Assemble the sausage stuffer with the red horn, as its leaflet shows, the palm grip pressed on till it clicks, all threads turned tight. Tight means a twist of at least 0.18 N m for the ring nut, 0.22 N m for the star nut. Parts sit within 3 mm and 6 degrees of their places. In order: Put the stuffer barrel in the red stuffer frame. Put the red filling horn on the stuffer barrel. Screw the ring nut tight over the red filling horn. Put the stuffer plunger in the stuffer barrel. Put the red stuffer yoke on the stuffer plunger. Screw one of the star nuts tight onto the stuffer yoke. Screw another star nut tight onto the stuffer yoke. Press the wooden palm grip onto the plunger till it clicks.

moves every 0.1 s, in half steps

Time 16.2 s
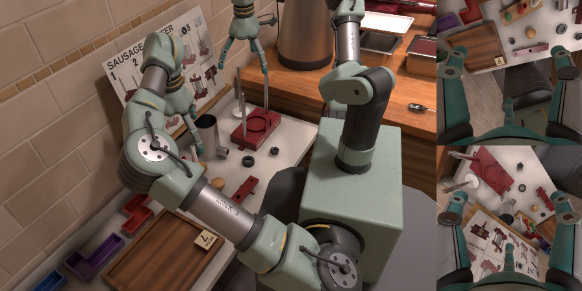C543 R507637492500600500465500406142t500418647i571541647m429541647e577588486 L459646419500600500535500594142t500582647i571459647m429459647e459601349

R502496497 L502498497
B499501497
B498502490
B497504479
B495506468
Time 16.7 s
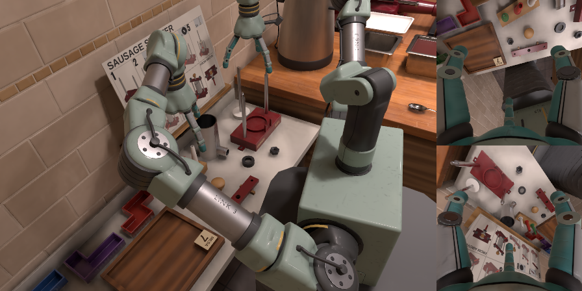C543 R512637493500600500461500408142t500418647i571541647m429541647e581588485 L462646421500600500538500592142t500582647i571459647m429459647e459601351

B493509457
B491511448
B490513440
B489514433
B488515426
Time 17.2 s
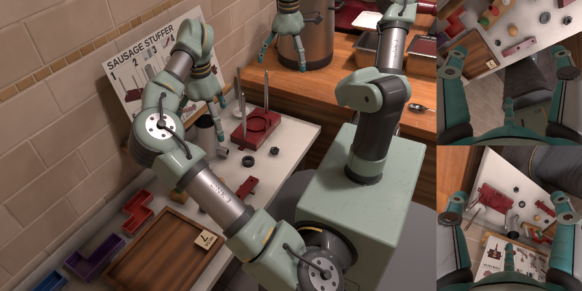C543 R543637491500600500443500418142t500418647i571541647m429541647e606588471 L478646432500600500557500582142t500582647i571459647m429459647e460601363

B487516421
B486517418
R501498496 B486517417
B487518417
B487518418
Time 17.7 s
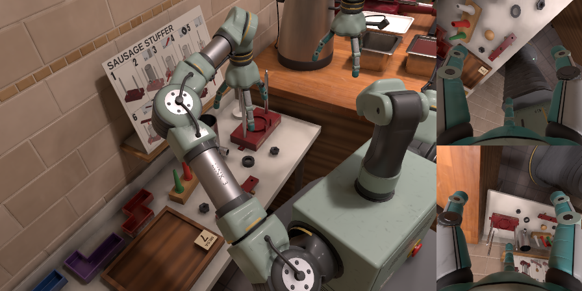C543 R584637480500600500422500438142t500418647i571541647m429541647e637588442 L505646442500600500578500562142t500582647i571459647m429459647e467601381

B487517420
B488515425
B489514430
B489513437
B490511445
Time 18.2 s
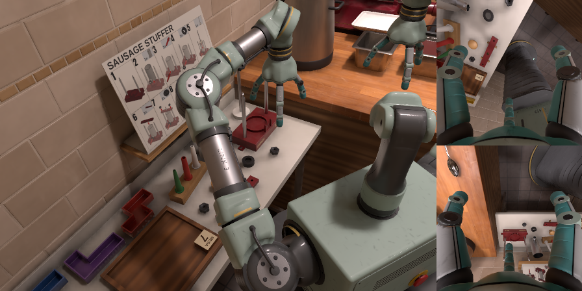C543 R614637460500600500408500460142t500418647i571541647m429541647e658588409 L528646444500600500591500540142t500582647i571459647m429459647e477601395

B492509455
B494508464
B496506475
B498503486
hold
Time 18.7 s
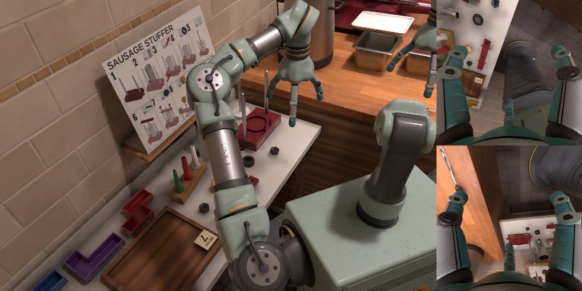C543 R624637451500600500405500469142t500418647i571541647m429541647e663588393 L537646442500600500595500531142t500582647i571459647m429459647e483602400

hold
hold
hold
hold
hold
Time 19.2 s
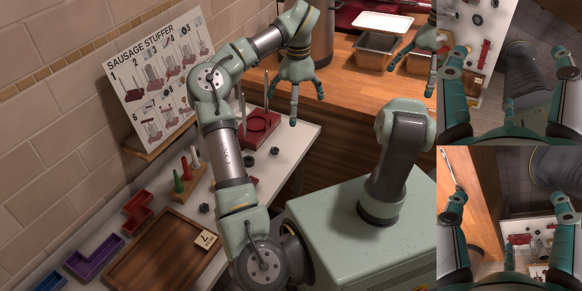C543 R625637451500600500405500469142t500418647i571541647m429541647e664588392 L537646442500600500595500531142t500582647i571459647m429459647e483601400

hold
hold
E501500
E516497
E544492
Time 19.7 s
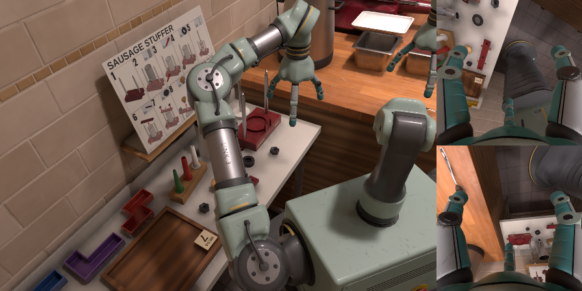C543 R625637451500600500405500469142t500418647i571541647m429541647e664588393 L537646443500600500595500531142t500582647i571459647m429459647e483601400

E579486
E608480
E622478
E618478
E596483
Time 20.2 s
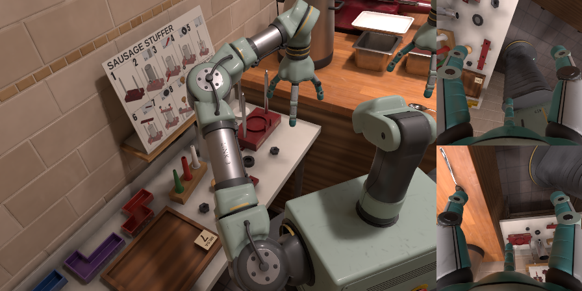C543 R624637451500600500405500469142t500418647i571541647m429541647e663588393 L537646443500600500595500531142t500582647i571459647m429459647e483601400

E561489
hold
hold
hold
hold
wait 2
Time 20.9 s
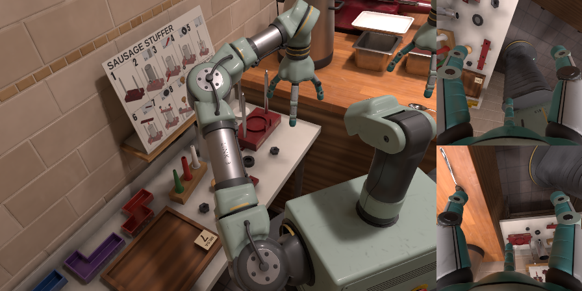C543 R624637451500600500405500469142t500418647i571541647m429541647e664588393 L537646443500600500595500531142t500582647i571459647m429459647e483601400

R500498494505490504500t500503500i498499500m502499500 L482500487499500502500t500496500i496502500m504502500
R503500493511480511500t500508503i490494504m510494504 L462506477499500504500t500488500i489506500m511506500
R506502489518464520500t500502500i498499500m502499500 L431512463500500506500t500488500i490506500m510506500
R507504488522454526500t500508502i489494503m511494503 L408516450499500508500t500490500i491506500m509506500
R505506487528446528500t500498498i503502498m497502498 L389520443499498508500t500494500i491506500m509506500
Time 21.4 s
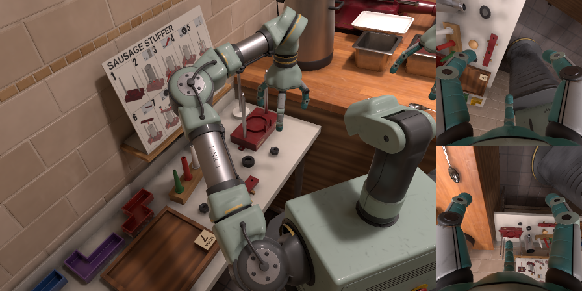C543 R625638450487599509414494449130t500426648i563536649m437536649e671595389 L525648437496600500595504531120t500568647i559466647m441466647e473601397

R500510487531442527500t500506501i492496502m508496502 L382520438499496508500t500495500i490505500m510505500
R496512488533442525500t500495498i506503497m494503497 L378522437500494506500t500495500i490505500m510505500
R491514490533442525500i505503498m495503498 L377522436498490506500t500494500i490505500m510505500
R487516489533442525500 L376522438499486502500t500492500i490506500m510506500
R483518489534442523500 L377520436500482500500t500492500i490506500m510506500e397530427
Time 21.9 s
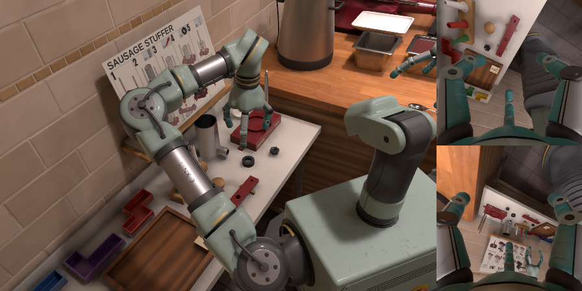C543 R623641448462590521445497417141t500421646i568539647m432539647e685615386 L499653424493600499592507538090t500558647i544475647m456475647e450604385

R476520489536444522500 L377520436501480498500t500491500i496502500m504502500
R472520489537444520500 L377522436501476496500t500492500i496503500m504503500
R467522490540444519500 L378522437500474494500t500492500i497502500m503502500
R463524490540446517500 L384520439501472492500t500495500
R457526490542446518500 L405516447501474492500t500492499i488507498m512507498
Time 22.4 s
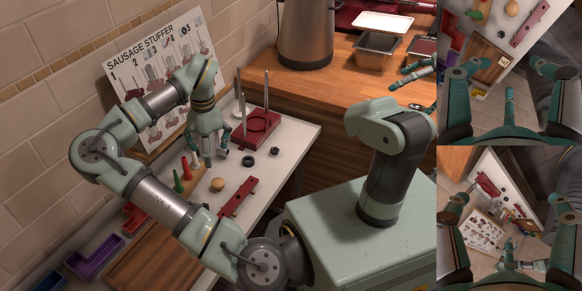C543 R616646447440576525482518403142t500421646i568540647m432540647e689641390 L474658412497600499584503554074t500547647i538478647m462478647e428612365

R452528491544448519500e487608529 L428512460503478493500t500497500i499500500m501500500
R448530491547448518500 L458508476t500491499i491505498m509505498
R445532494547450518500 Lt500499500i505497500m495497500
R439534496549452516500 Li504498500m496498500
R433536496549454516500 Lt500503500
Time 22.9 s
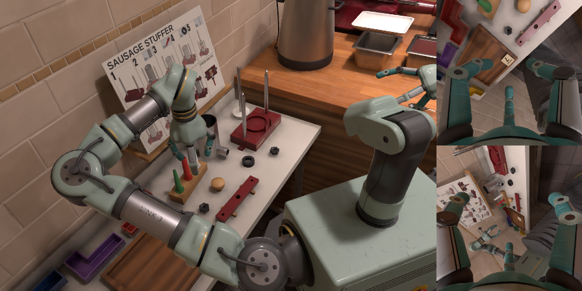C543 R604652446422559522514551415142t500421646i568540647m432540647e686663396 L466660408500600500580500560067t500542646i536479646m464479646e422616355

R427538496554456516500
R420538498555458514500
R413540499556460515500
R408542501559462514500
R402546504561464514500e439588531
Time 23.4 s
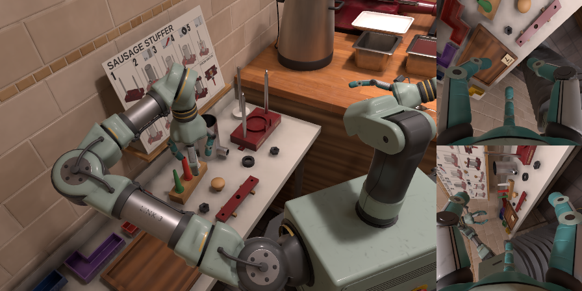C543 R586661447411542517528581449142t500421646i568540647m432540647e678681400 L467660408500600500580500560069t500543646i537479646m463479646e422616355

R399548507563468513500e432588532
R394548509563470513500e423586533
R389550511566474512500
R384550514567478510500
R380554517567482508500
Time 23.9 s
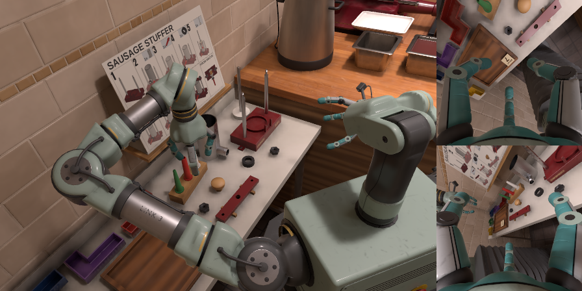C543 R565671450405528514527596494142t500421646i568540647m432540647e663698407 L466660408500600500580500560069t500543646i537479646m463479646e422616355

R379554521568486506500
R377556526569490505500
R376554528567492504500
R377554533568496502500
R380554536567500498500e397544517
